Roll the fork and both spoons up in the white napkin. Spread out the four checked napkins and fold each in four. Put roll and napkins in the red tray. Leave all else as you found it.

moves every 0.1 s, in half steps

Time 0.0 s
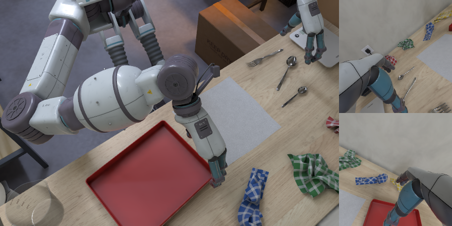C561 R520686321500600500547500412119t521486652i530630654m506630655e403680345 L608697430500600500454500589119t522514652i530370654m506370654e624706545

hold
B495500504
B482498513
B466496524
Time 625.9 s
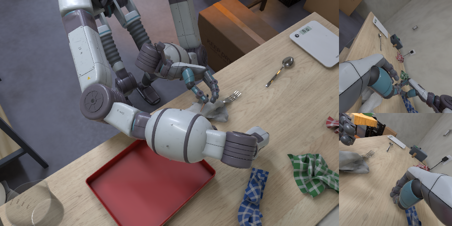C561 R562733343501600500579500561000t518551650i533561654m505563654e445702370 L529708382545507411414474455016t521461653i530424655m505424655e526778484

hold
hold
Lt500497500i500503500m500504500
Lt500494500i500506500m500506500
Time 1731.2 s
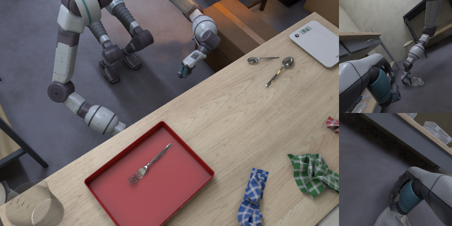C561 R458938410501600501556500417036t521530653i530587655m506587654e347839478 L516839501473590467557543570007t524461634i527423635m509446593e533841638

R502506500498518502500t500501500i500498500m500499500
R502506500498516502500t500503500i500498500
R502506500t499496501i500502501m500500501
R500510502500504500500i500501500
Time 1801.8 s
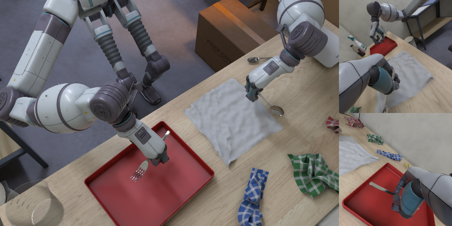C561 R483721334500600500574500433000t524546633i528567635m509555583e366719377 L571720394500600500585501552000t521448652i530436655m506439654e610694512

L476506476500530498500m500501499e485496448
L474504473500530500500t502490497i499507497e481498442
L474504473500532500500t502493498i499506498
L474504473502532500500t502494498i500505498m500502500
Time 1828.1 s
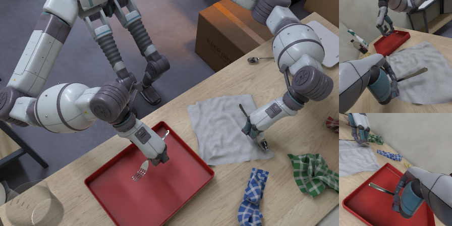C561 R484720334500600500574500433000t523546633i528566635m509555583e366718377 L570728361500600500587500550000t524452633i528434635m509445584e594698479

L482490502500530500500
L480492502500532500500
L480494502502530500500e483482470
L478494502502530500500e481484470
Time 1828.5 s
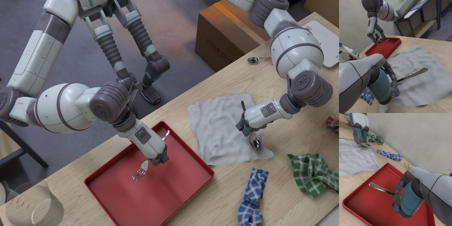C561 R484721334500600500574500433000t524546633i528566635m509555583e366718377 L565726361500600500596500527000t524452633i528434635m509445584e590696473

L480494502502530498500
L480496502500528500500
L480498502500528500500
L480502504502528500500
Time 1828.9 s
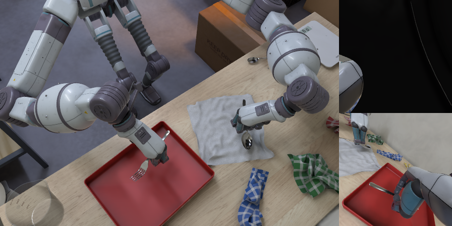C561 R484721334500600500574500433000t524546633i528566635m509555583e366718377 L561726362500600500600500506000t524452633i528434635m509445584e586695467

L476504504502530500500
L476506504502530498500
L474506504500532498500
L476504504500532500500
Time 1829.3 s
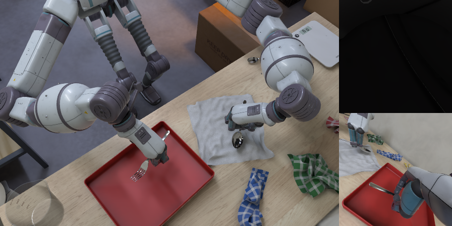C561 R483721334500600500574500433000t524546633i528566635m509555583e366718377 L556727363501600500599499483000t524452633i528434635m509445584e582694462

L476506504502530500500e478488476
L476506504502528500500e484478478
L478506502502526500500e486472483
L482506502500524500500e489472485
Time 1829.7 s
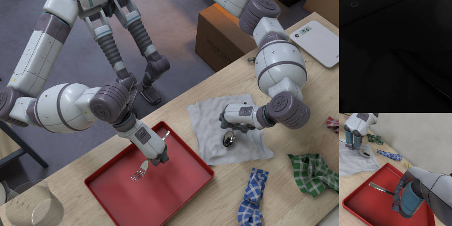C561 R484721334500600500574500433000t524546633i528566635m509555583e366719377 L551728363500600501593500464000t524452633i528434635m509445584e578691458

L486504503500518500500e493476491
L490504503500512500500e497482494
L494502501500506500500e497494494
Le498498496
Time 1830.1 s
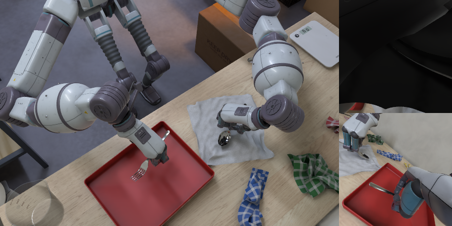C561 R483721334500600500574500433000t524546633i528566635m509555583e366719377 L549729364500600500590500456000t524452633i528434635m509445584e577687456

hold
L500500500500500500500
hold
L500504500
L500508500e502494500
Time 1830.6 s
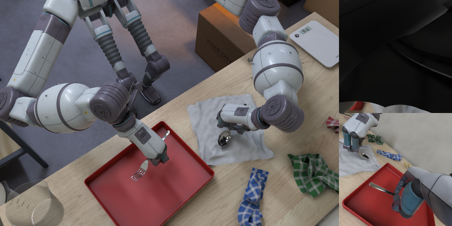C561 R483720334500600500574500433000t524546633i528566635m509555583e366718377 L549729364500600500590500456000t524452633i528434635m509445584e577687456

L500514498e502490500
L500516498e502490502
L500518498
L500518500
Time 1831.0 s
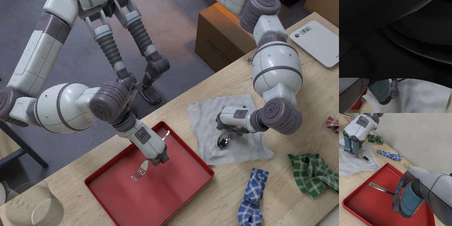C561 R483720334500600500574500433000t524546633i528566635m509555583e366718377 L549733363500600501590500456000t524452633i528434635m509445584e577686456

L500516500
L500512500
Ri500498499
hold
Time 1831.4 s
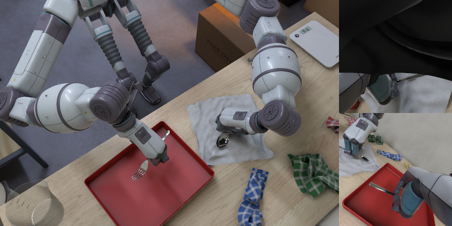C561 R484720334500600500574500433000t524546633i528566635m509555583e366718377 L549735363500600500590500456000t523452633i528434635m509445584e577687457

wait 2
Lt500499500i500501500
Lt500501500i500499500
hold
Lt500501500i500499500
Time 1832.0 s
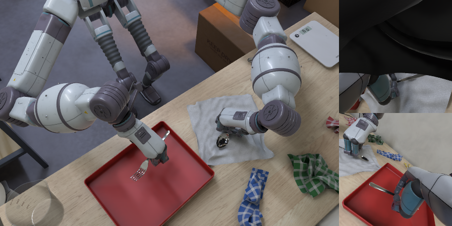C561 R483720334500600500574500433000t524546633i528566635m509555583e366719377 L549735363500600500590500456000t523453633i528434635m509445584e577687457

Lt500502500i500498500
Lt500504500i499496500
Lt501508500i499491500m500500503
Lt501505500
